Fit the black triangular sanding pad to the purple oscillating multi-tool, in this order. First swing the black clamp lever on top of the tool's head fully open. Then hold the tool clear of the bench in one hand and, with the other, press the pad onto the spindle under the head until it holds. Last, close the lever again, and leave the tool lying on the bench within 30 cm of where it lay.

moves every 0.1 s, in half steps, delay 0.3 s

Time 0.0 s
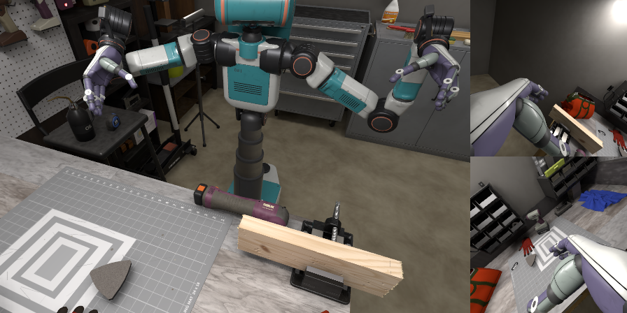C540 R424581404556549433417539459093t515490622i521603619m504605623r487605619l472601598e387603500 L605570399424546455448498586093t515510622i521397619m504395623r487394619l472399598e633628464

hold
R500506500e503514494 L500506500e496508493
R500522500e508542482 L499520498e490524483
R499540498e509564476 L499536498e486542476
R501548497e508570474 L499546498e486550476
R500544500500500500500e510568473 L500546500e487550478
R501534502e509562472 L501538502e490542478
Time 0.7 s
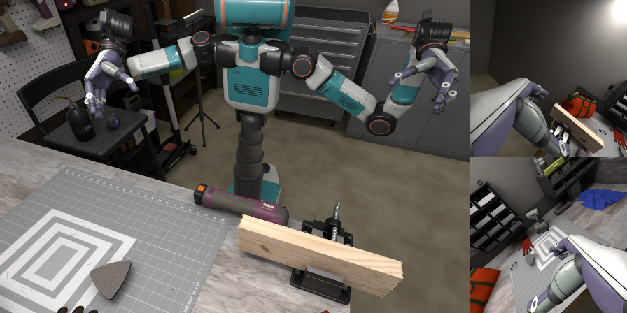C540 R424583404556549433417539459093t515490622i521603619m504605623r487605619l472601598e388608498 L605573399424546455448498586093t515510622i521397619m504395623r487394619l472399598e632631462

R501520502e509546472 L502522503e494526478
R501504502e508524482 L502506503e498508485
Re505508493 Le499500494
L499498503
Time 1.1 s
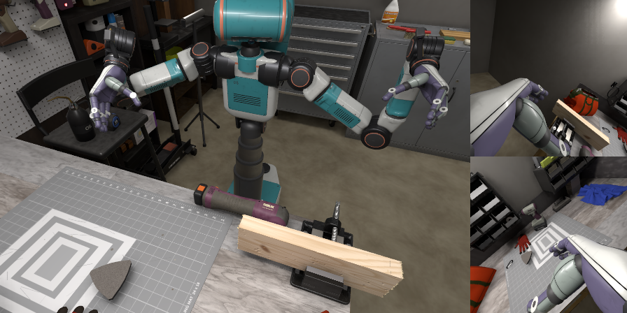C540 R424593404556549433418539459093t515490622i521603619m504605623r487605619l472601598e390623492 L605583398424546455448498586093t515510622i521397619m504395623r487394619l472399598e629642457

R501502502
hold
hold
Li499500500m500510501r500504501
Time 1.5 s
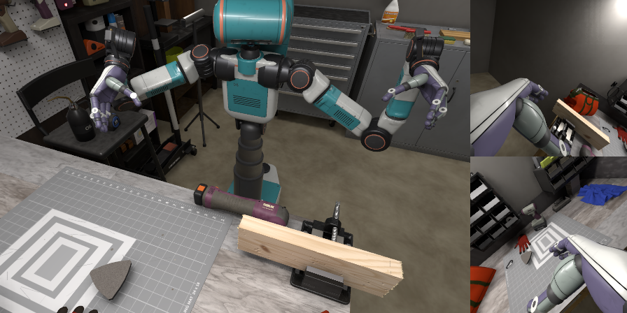C540 R424594404556549433417539459093t515490622i521603619m504605623r487605619l472601598e391626490 L605583399424546455448498586093t515510622i521397619m504395623r487394619l472399598e629643455

Li497500500m500532497r500527503l501512505
Li495500500m501556480r501555491l504538505
Lm502551469r503561468l508559489
L502500503i497500500m502532473r504544457l508553470
R502498503 Lr502519472
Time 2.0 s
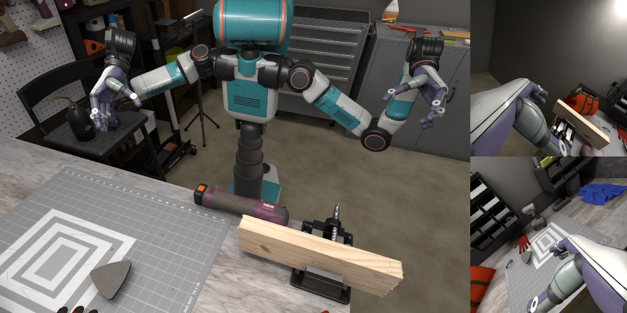C540 R424594404556549433417539459093t515490622i521603619m504605623r487605619l472601598e391626490 L605583398424546455448498586088t515510622i519397619m504418623r487412622l472406602e629643455

R498500501 Lm501505492r501506486l503509484
L496500498m500504493r500501495
R508502498499498503500t500503500i500498501m500497500r500497500l500498501 Lr501501496l502501498
R538512490498490513500t500506500i500495502m500494500r500494500l500496502 L501498502m500501498l502501497
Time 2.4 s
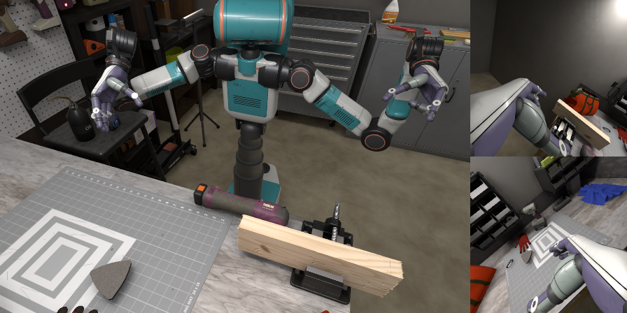C540 R425594404556549433418539459093t515490622i521603619m504605623r487605619l472601598e391626489 L605583399424546454448498585066t515510622i515397619m506461593r491467583l480466577e629643455

R567522480497484523500t500509500i500492502m500491500r500491500l500494503 L501498502r500501498
R586530469498480529500m500499500r500494500l500496502 L503500501
R596536462499476531500t500508501m500498500r500495500l500496502 L503500501l501500499
R597538464498474532500t500501500i500497501r500501500l500502499 Ll501500499
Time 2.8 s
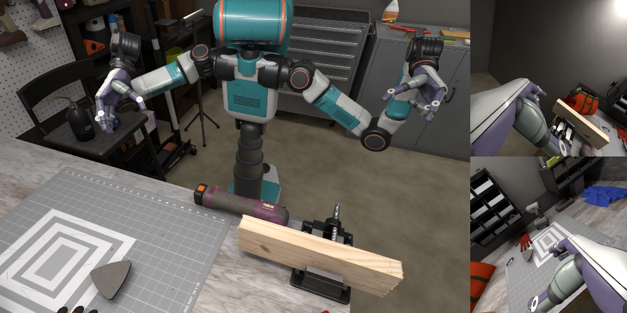C540 R428596403556551435417535456093t515493622i521601620m504602623r488602620l472599600e392626488 L604583399423546455449498586064t515510622i515397619m506464587r492468579l481468574e629643455

R596536467496476533500t500502500i500497501m500495500r500498500l500502499 Ll501500499
R596536467498476532500m500495500r500498500l501500500
R598536466498476532500t500504500i499500500m500499500r500497500l500499501e540492446
R598536466498476532500t501519499i500492501m500495500l500496502
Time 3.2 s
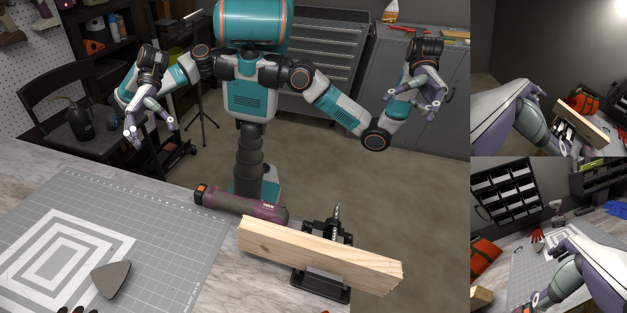C540 R451605395553565445421513440080t515501622i521594622m504598623r488596620l472596601e398627478 L605583399424546455448498586065t515510622i515397619m506464587r491469578l481468572e629643455

R596536467498476532500t502531496i500485501m500491500
R598536466498476532500t500495500i500501500m500499500 L501500502
R598536466498476532500
R597536469498476532500i500509499e558484452
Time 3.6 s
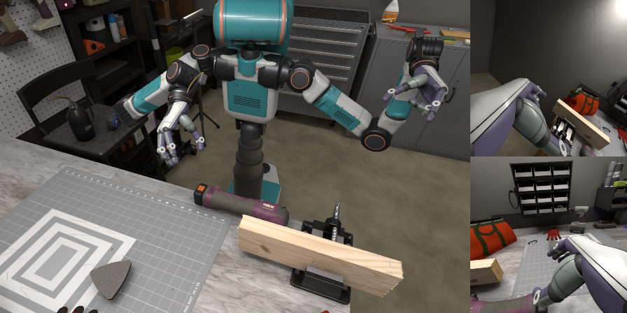C540 R470612389546575452431495428070t515508622i521591622m504594623r488593620l472595602e408627465 L605583399424546455448498585065t515510622i515397619m506464587r491469578l481468571e629643455

R597536469498476532500e562482455
R596540467498476532500e565486457
R583544472497480527500e557492467
R548542483497488515500
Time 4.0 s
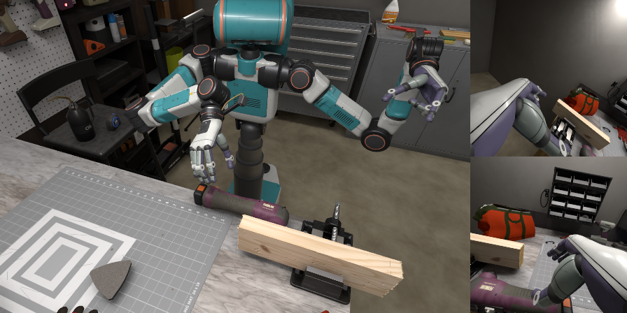C540 R491621381534584458449479416072t515505623i521591622m504592623r488593620l472593603e421624454 L605584399424546455448498586065t515510622i515397619m506464587r491469578l481468571e629643455

R518534494499494505500
R504518500
hold
hold
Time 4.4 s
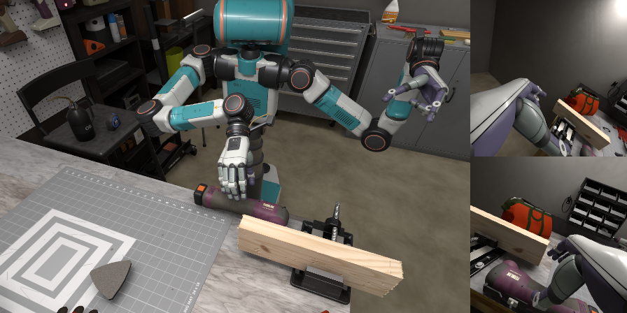C540 R508632375522589461468469411075t515503622i521592622m504593623r488593620l472593603e432623447 L605584399424546455448498586065t515510622i515397619m506464587r491469578l481468571e629643455

hold
hold
R498500501
R498498501
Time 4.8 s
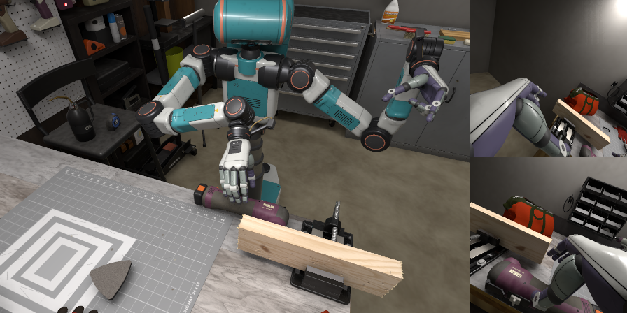C540 R509633375523589461468469410075t515503622i521592622m504593623r488593620l472593603e433624447 L605584399424546455448498586065t515510622i515397619m506464587r491469578l481468571e629643455

hold
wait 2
R498522501t500504500i500497501m500497500r500498500l500498501
R498548504t500505500i500495501m500495500r500496500l500496501
R498564504r500496500
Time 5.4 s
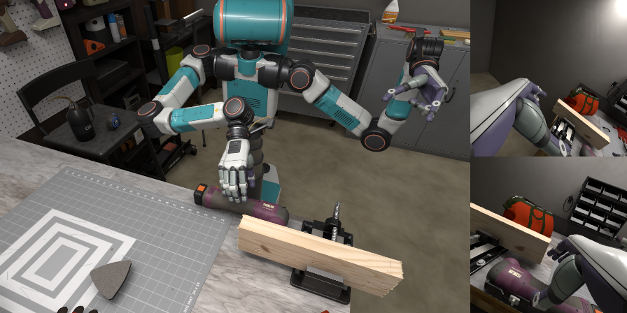C540 R508633375523589461468469410075t515503622i521592622m504593623r488593620l472593603e433624447 L605584399424546455448498586065t515510622i515397619m506464587r491469578l481468571e629643455

R499568503t500504500i500498500m500499500r500496500l500498501e493532516
R499558503t500516499i500493501m500497500
R499540503t500499500i500499500m500499500l500504499
R500520500t500502500i500498500m500498500r500497500l500501500
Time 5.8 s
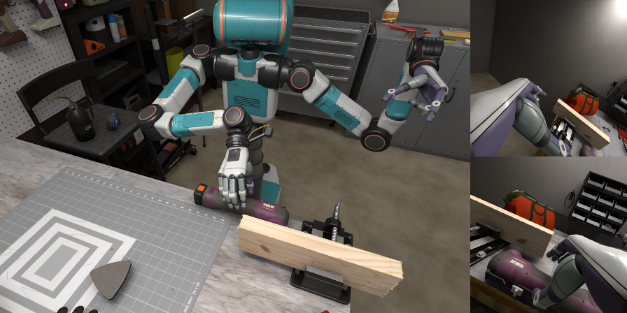C540 R508642375523589461468469410067t515507622i521588623m504589623r488590620l472589604e432630449 L605584399424546455448498586065t515510622i515397619m506464587r491469578l481468571e629643455

Rt500512498i500494500m500495499r500495500l501497501
R500498500t500497500i500502500m500501500r500501500l501497501
Rm500502500r500502500
Rt500494500m500498500r500498500l500499500
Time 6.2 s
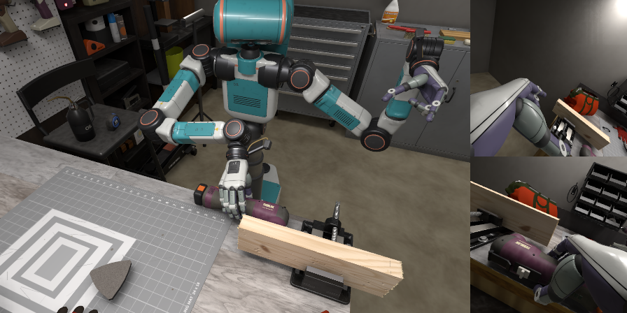C540 R508652376523589461468469410060t515511622i521585623m504587623r488587620l472591604e431634451 L605584399424546455448498586065t515510622i515397619m506464587r491469578l481468571e628643455

Ri500503500m500495500l500496501
Ri500502500m500495500r500496500l500497501
Rm500495500r500496500l500500501
Ri500501500m500495500r500495500l500499500
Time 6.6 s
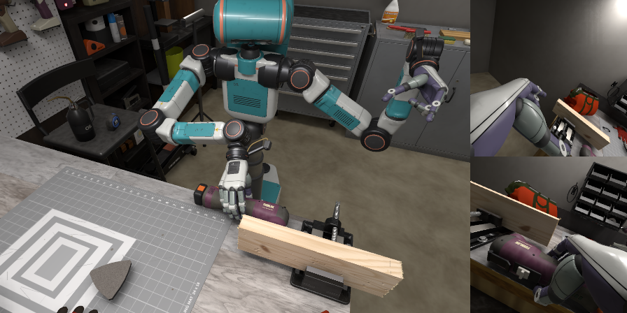C540 R508652375523589461468469410062t515509622i521586623m504586623r488586620l473587605e431634451 L605584399424546455448498586065t515510622i515397619m506464587r491469578l481468571e628643455

Rm500495500r500495500l500496501
Rm500495500r500495500l500497501
Rm500495500r500495500l500499500
Rm500495500r500494500l500504499
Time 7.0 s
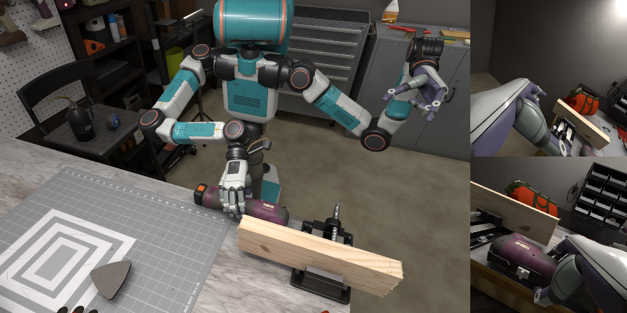C540 R508651375523589461468469410060t515509622i521588623m504579623r488580620l472585606e431634451 L605584399424546455448498586065t515510622i515397619m506464587r491469578l481468571e628643455

Rt500508499i500497500m500499499r500501500l501500500
Rt501523497i500489501m500495499l500499500
Rt502534491i499482500m500491497
Rt503533490i499482500m500488497
